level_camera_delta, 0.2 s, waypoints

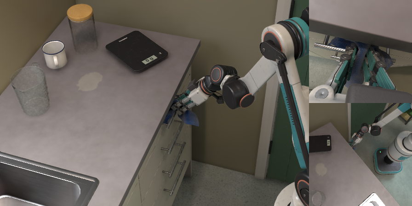R 25 1368 1402, -60 76 23, 36 0 93, 24. Camera 2198, -4 69 72, 100 5 0

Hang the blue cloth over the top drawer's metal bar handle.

R498501500501501500538
